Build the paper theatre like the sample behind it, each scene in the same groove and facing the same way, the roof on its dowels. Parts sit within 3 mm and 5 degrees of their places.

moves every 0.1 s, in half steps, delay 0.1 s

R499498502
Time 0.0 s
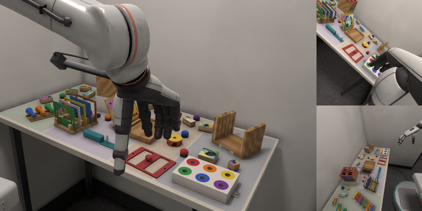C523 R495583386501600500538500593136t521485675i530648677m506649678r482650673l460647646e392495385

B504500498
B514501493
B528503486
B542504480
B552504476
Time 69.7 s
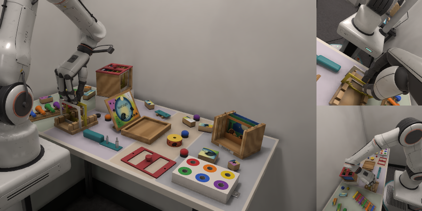C523 R423616531501600502440502420000t521556678i534576679m509576678r486557593l470556585e411502474

Rt502516494i498494497m499496497r500500496l501501496
Rt502517494i498493497m499494497r500500496
Rr500500496l501501496
Rr500500496l501501497
Rr500501496l501501497
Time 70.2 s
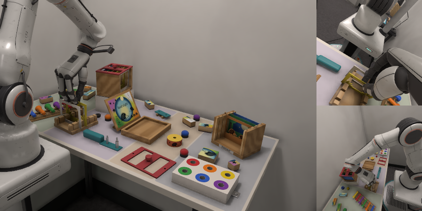C523 R423616531501600502440502420000t521558676i533576678m508576676r486557588l470557579e411502474

Rr500501496l500501497
R501500498
R501494498t501515495r500501496l500501497
R501474498
R501448498r500501497l500501497
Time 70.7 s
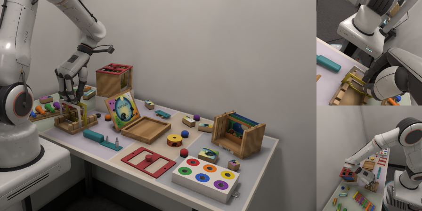C523 R423616531501600502440502420000t521558676i533576678m508576677r486558583l469558575e411502474

R511428486r499502498
R531416467500498500500
R555418451499488502500
R575426440497474501500
R588438434496460500500
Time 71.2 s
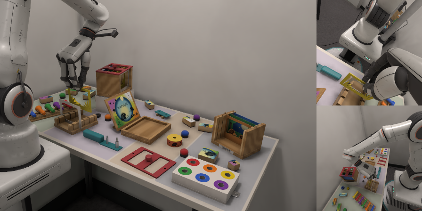C523 R432595523500600503446503416000t521558676i533576678m508576677r485560580l469559572e409497460

R598444433496452500500
R605454437496446500500
R611460438495442497500
R616466443495438497500
R619468445495434497500
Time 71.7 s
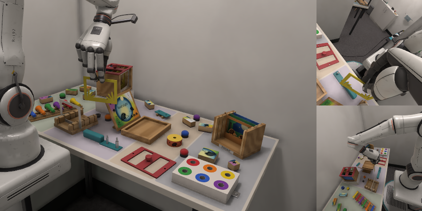C523 R456583508498600503485502401000t521558676i533576678m508576677r485560580l469559572e408495453

R620474451495432497500
R623478455496432495500
R624482460497430493500
R621486465499430495500
R621488470499432495500
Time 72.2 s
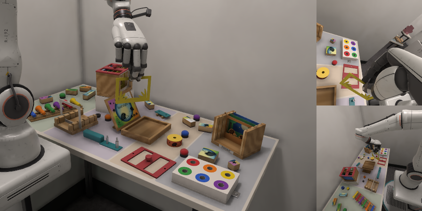C523 R489577495498600499547500412000t521558676i533576678m508576677r485560580l469559572e405494445

R616492474499436495500
R613494479501436494500
R612496483501436494500
R610500487502438492500
R611504490502436492500
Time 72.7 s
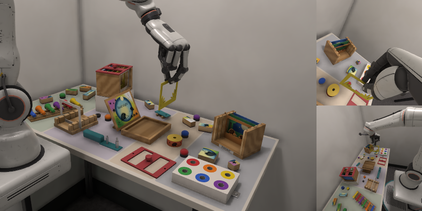C523 R520575489499600498589500455000t521558676i533576678m508576677r485560580l469559572e406494442

R605504493502442492500
R592504494504450493500
R583506498504454493500
R574506500503460495500
R571508503501462494500
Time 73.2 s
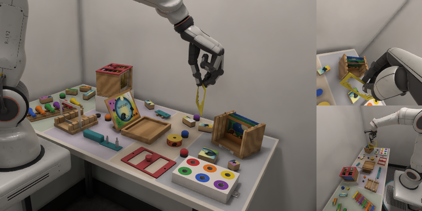C523 R549577488502600499600498509000t521558676i533576678m508576677r485560580l469559572e421497446

R568510503503464495500
R565512504503466495500
R569512506503464495500
R570516512505464496500
R575522515504462498500
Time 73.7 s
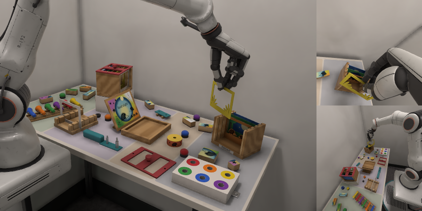C523 R566579489504600499592497539000t521558676i533576678m508576677r485560580l469559572e436502447

R570526516504466498500
R555528517504476498500
R535522512502486497500
R515516507
R502508501
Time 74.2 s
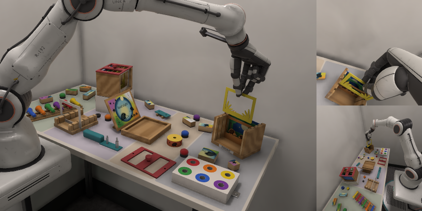C523 R582586493504600501579496562000t521558676i533576678m508576677r485560580l469559572e456514449

hold
hold
hold
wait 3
R495496501
hold
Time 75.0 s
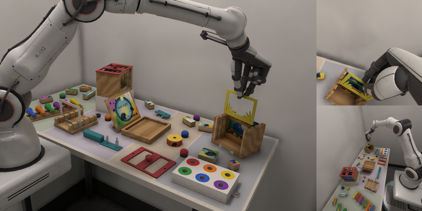C523 R583587493505600502579495561000t521558676i533576678m508576677r485560580l469559572e455514449

hold
hold
R496508502
R495516504500502500500
R496518502
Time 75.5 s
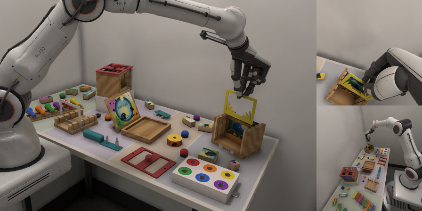C523 R582589494505600502579495561000t521558676i533576678m508576677r485560580l469559572e455514449

R497512501
R498512499
R498512499
R497506498
R496500500
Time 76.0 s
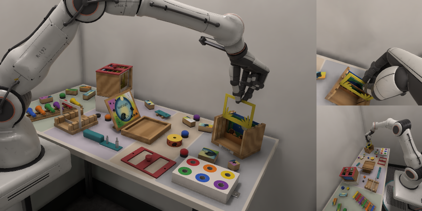C523 R582593494505600502579495561000t521558676i533576678m508576677r485560580l469559572e456515449

hold
hold
R498508499
R497522498
R497544498
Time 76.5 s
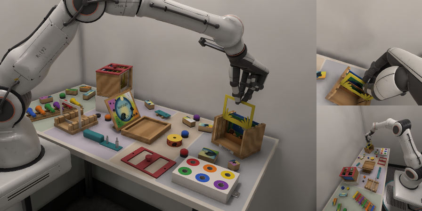C523 R582594494505600502579495561000t521558676i533576678m508576677r485560580l469559572e456515449

R498560499
R498572499
R497568498
R497550498
R497530498
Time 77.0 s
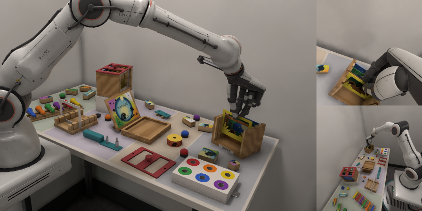C523 R582610494504600502579495561000t521558676i533576678m508576677r485560580l469559572e459518450

R497512501
hold
hold
Rt501511496i499494498m500495498r500501499
R496496500t500504499i500498499m500498499
R497494498t500499500i500501500m500501500r500499500
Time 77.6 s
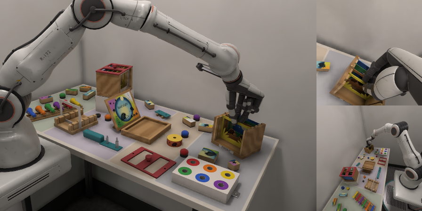C523 R582615494505600502579495561000t521558676i533576678m508576677r486561580l469559572e460518450

R495492497t500499500i500502500m500501500r500499500
R495490497t500498500i500502500m500502500
R495488497t500498500i500502500m500502500
R495486497t500494500i500505500m500505500r500500502l500499502
R494482499m500506500r500499502
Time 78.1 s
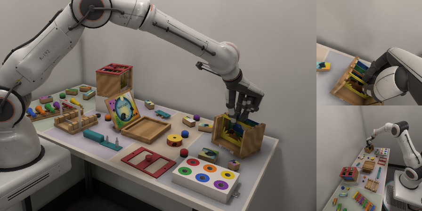C523 R582613494505600502579495561004t521555677i534580678m509580677r486560580l469559572e459517450

R483470501m500504500r500498508l501497507
R466458506498502499500t501501500i500498500m500498500r500498512l502497511
R440456511498512499500t501505499m500498500l501498509
R419462514499522502500t500502500i500498500m500499500
R418470516499528502500t500502500i500499500
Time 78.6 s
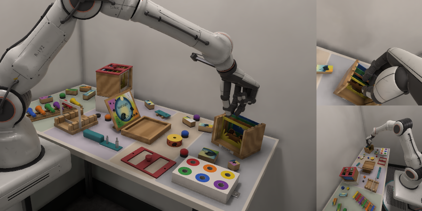C523 R575605495505600501582495558008t521552676i534582678m509583677r486557592l470555584e451511450

R429478513499528502500t501507498i499496499m500497499r500500498l501500498
R437484511498526503500t500499500i500499500m500501500r500500501l501500500
R445488509498524503500i500501500m500498501
R447488510498524503500
R448490509497524501500
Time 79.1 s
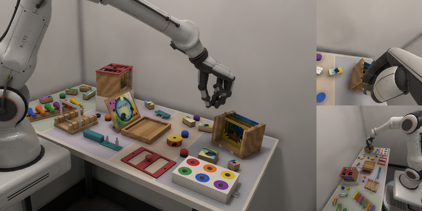C523 R556600498505600501593495535005t521554676i533580678m509582678r486557594l470555584e433501450

R447490510497526501500
R443490510498528503500
R437490511498530503500
R432492513499534502500
R418492516499542502500
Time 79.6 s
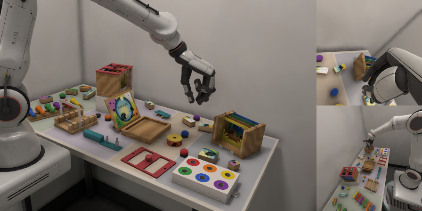C523 R539597502503600500600497507007t521553676i533581678m508580678r486557594l470555584e418496449

R405490518499550502500
R394490521496556502500
R390492520498558503500
R384496522498560503500
R380498521500564504500
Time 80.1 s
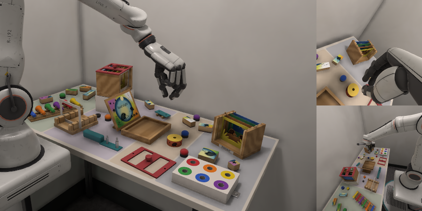C523 R512595507503600500591497458007t521553676i533581678m508580678r486557594l470555584e409495449

R379500523499566506500
R376502524499568506500
R373504525500570507500
R373508525501568505500
R374510523501568505500
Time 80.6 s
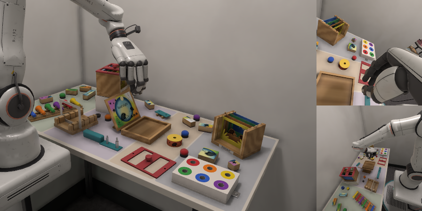C523 R479595513503600500549499413007t521553676i533581678m509580678r486557594l470555584e409496456

R372514523501570505500
R377516522501570505500
R374518523501570505500
R378522520503568507500
R377524522504568505500
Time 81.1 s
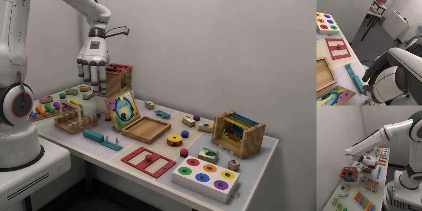C523 R446600520503600501486501401007t521553676i533581678m509580678r486557594l470555584e409498464

R388526519502562504500
R399530517502556504500
R426530511504538505500
R451526508504522505500
R475520503
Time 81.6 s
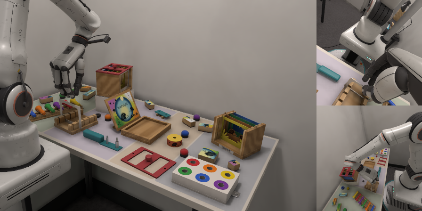C523 R422607524504600501444503417007t521553676i533581678m509580678r486557594l470555584e407498465

R493512500
R500506500
hold
hold
hold
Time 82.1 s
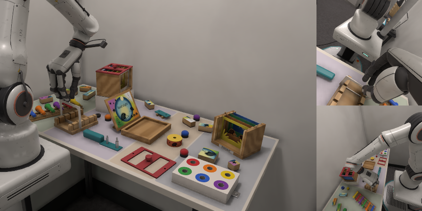C523 R418610525502600502440503420007t521553676i533581678m509580678r486557594l470555584e407498466

hold
hold
R502498497
hold
R502500497
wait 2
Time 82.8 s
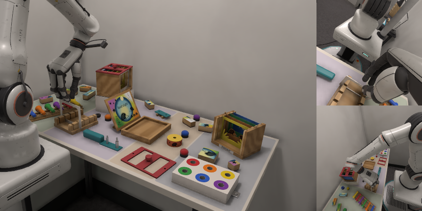C523 R418611525502600502440503420007t521553676i533581678m509580678r486557594l470555584e407498466

R501504498
R500512500501502503500
R500522500
R501528498500500500500
R501524498
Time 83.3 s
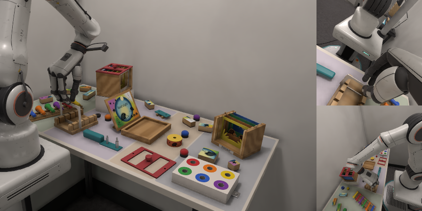C523 R418614525501600502440502420007t521553676i533581678m509580678r486557594l470555584e408499467

R501516498
hold
hold
hold
Rt500504500i500496500m500495499
hold
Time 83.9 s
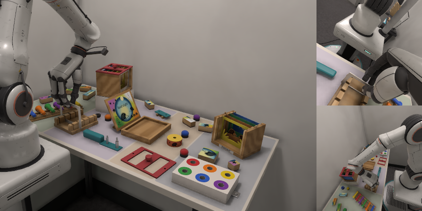C523 R418617525502600502440502420006t521553676i533581678m509580678r486557594l470555584e408500469

Rt500504500i500495500m500495500
Rt500499500i500495500m500501500
Rt500505498i500499499m500499499r500500499l500500499
Rt501511496i499497498m500496497r500500496l500500497
Rt502517494i498495497m500493497l501500496
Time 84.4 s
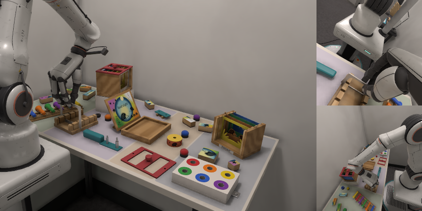C523 R418617525501600502440502420000t521556676i534576678m509576677r486557593l470555584e408500469

Rt502514495r500500496l501501496
Rr500500496l501501496
Rr500500496
Rr500501496l500501497
Rr500501496l500501497
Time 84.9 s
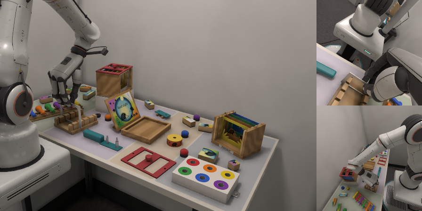C523 R418617525501600502440502420000t522557675i533576677m509576677r486557586l470557578e408500469

hold
R501496498t501513496r499501496l500501497
R501490498
R501474498
R501450498r500502498l500501499
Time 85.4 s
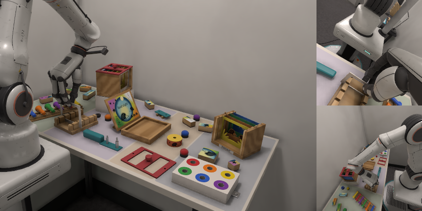C523 R418616525501600502440502420000t521558676i533576677m509576677r486559581l469558573e408499468

R518436490500498500500
R545436476500494500500
R574442463499482502500
R596448457497466501500
R608454455496452500500
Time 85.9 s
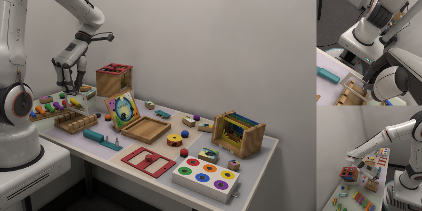C523 R430600520500600503448503414000t521558676i533576677m509576677r486560580l469559573e408497459

R618458454496444500500
R622464456497440498500
R622470459495436497500
R621474461496434495500
R625476463496432495500
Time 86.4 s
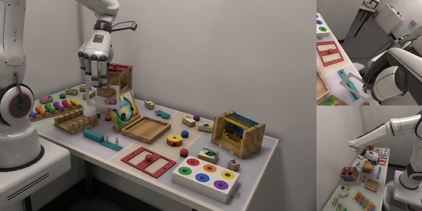C523 R461590508498600501501502400000t521558676i533576677m509576677r486560580l469559573e409496454

R627478464496430495500
R624480467496432495500i499494498m499493496r499501499
R622482471499432495500
R620486471499432495500
R620488474499432495500
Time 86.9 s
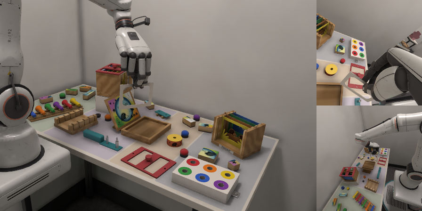C523 R492585500498600499555500417000t521558676i533577678m509576677r485561579l469559572e408495448

R618488478501434494500
R613490479501436494500
R613494479501434494500
R610496484502436492500
R600496485504444493500
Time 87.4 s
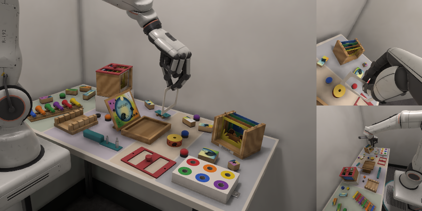C523 R526583494500600497595500470000t521558676i533577678m509576677r485561579l469559572e410495445

R592496487504448493500
R579498489502456492500
R568498492502462492500
R562500493503466495500
R560502494503468495500
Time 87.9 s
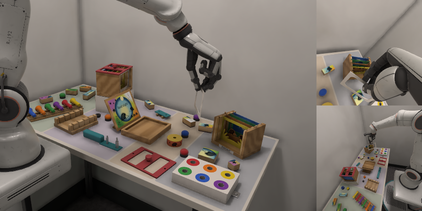C523 R548582491503600499599497513000t521558676i533577678m509576677r485561579l469559572e422497446

R557502494502470497500
R554502495502470497500
R556504496504468498500
R560506497504466498500
R567508498504464498500
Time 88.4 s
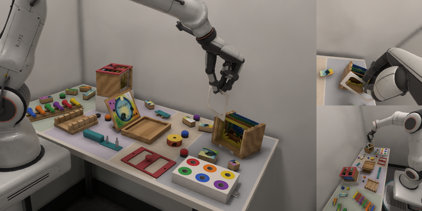C523 R564583490504600500591496542000t521558676i533577678m509576677r485561579l469559572e437502447

R563512500504468498500
R555514502504476498500
R536514503502484497500
R518512501
R503506499
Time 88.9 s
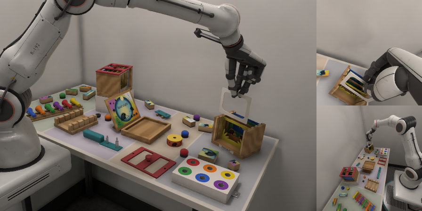C523 R577586491504600502579495562000t521558676i533577678m509576677r485561579l469559572e451510447

hold
R498498499
hold
hold
hold
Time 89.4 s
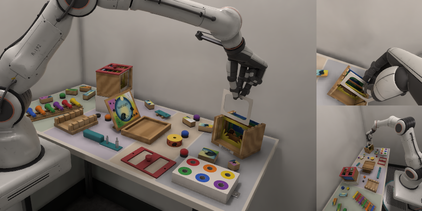C523 R578588491505600502578494562000t521558676i533577678m509576677r485561579l469559572e451511447

hold
R493496500
hold
hold
hold
R497504498503496499500
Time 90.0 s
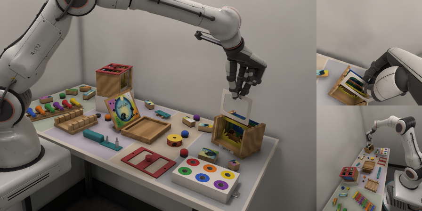C523 R578587491505600503578494562000t521558676i533577678m509576677r485561579l469559572e451511447

R497510498505494499500
R498514496505494499500
R498512499
R497512501
R496510500
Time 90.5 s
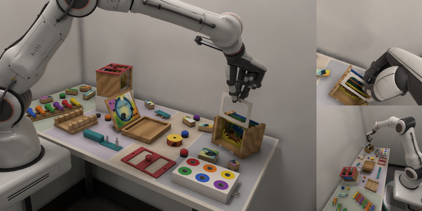C523 R578591491506600506576492565000t521558676i533577678m509576677r485561579l469559572e452511446

R496512500
R497512501
R497506501
R498500499501500498500
R497496498
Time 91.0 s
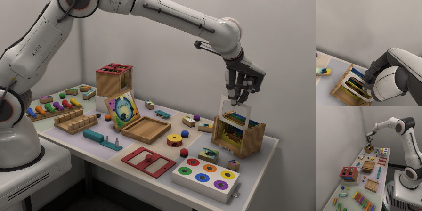C523 R578594491506600506576492565000t521558676i533577678m509576677r485561579l469559572e452512446

hold
R497498501
R497508501
R496522500
R496542500
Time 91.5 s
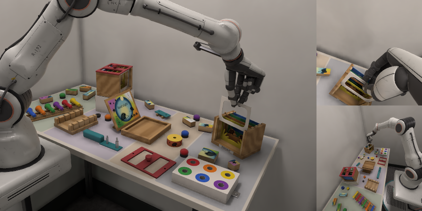C523 R578595491506600506576491565000t521558676i533577678m509576677r485561579l469559572e452511446

R497558498
R496568500
R496568500
R496548500
R497530498
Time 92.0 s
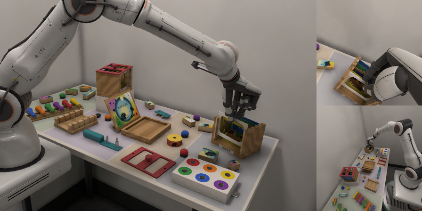C523 R578612491506600506576492565000t521558676i533577678m509576677r485561579l469559572e456514447

R497512498
hold
Rt501511496i499493497
hold
Rt501508497i499495498m500495498
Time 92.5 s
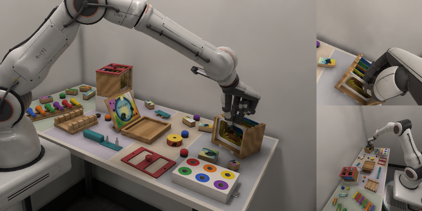C523 R578615491506600506576491565000t521558676i533577678m509576677r485561579l469559572e457515447

Rt500503499i499498499m500498499
R496494500t500499500i500501500m500501500
Rt500499500i500501500m500501500
R495492497t500498500i500502500m500502500
R493490496t500498500i500502500m500502500
R493486496t500496500i499503500m500503499
R497484498i499503500m500503499
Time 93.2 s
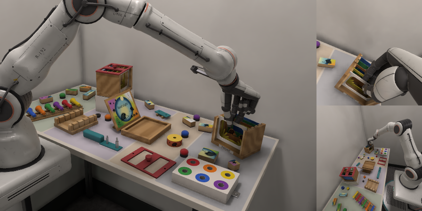C523 R577614490506600506576491565005t521555676i534581678m509580678r485561579l469559572e456514447

R497482498
R489472496r500499501l500499501
R473460491499498502500t500496501i501502500m500503501r501498506l500497504
R441460481499492502500t500489501i501508500m500509501r501498505l501496506
R413470471498484503500t500489501i501509500m500509501r501498509l501498507
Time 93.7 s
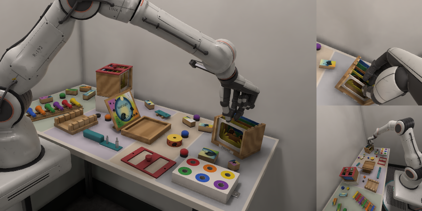C523 R574608489506600506576492565011t521552676i533584678m509583677r486559582l468558574e453512446

R398482467498480503500t500492500r500499507
R395490465498478503500m500503500r499499506l501500502
R397498466497478505500l501500502
R393506464497476505500r500500503l501500502
R394512467497474505500l501500503
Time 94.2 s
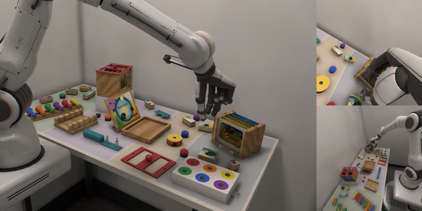C523 R546604480504600505562494578031t521540676i534593678m509593678r486557592l470556582e431499440

R395518465497474505500
R398522467497476505500
R398530467496476507500l500500501
R402538469496476507500
R406544470497476505500
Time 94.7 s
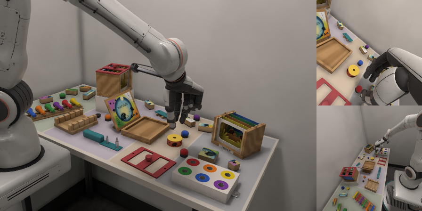C523 R521609472502600503545497589032t521540676i534593678m509593678r486557594l470555584e419496438

R418552474497480505500
R429560478497484505500
R457558486498490503500
R483548494
R496532500
